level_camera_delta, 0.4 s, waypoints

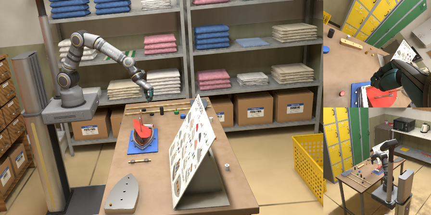R -118 563 1569, 0 100 -4, 72 -2 -70, 0, tips 13 36 104, 18 43 105, 4 41 105. Base. Camera 728, -3 36 93, 100 9 0

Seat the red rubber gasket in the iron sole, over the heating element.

R503568461500500500500t500503499i500497499m500500500 B500500500
